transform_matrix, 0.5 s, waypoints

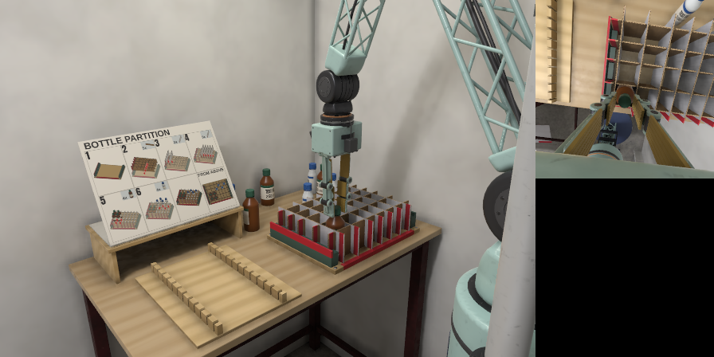R 568 -79 164, 0 0 -100, 0 -100 0, 41. Camera -199 757 620, 75 -58 -31, -62 -78 -4
matrix: 1.000 0.000 0.000 0.568 0.000 -1.000 0.000 -0.079 0.000 0.000 -1.000 0.164; gripper: 0.041

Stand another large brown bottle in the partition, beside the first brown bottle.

matrix: 1.000 0.027 -0.001 0.578 0.027 -1.000 0.000 -0.077 -0.001 0.000 -1.000 0.191; gripper: 0.048
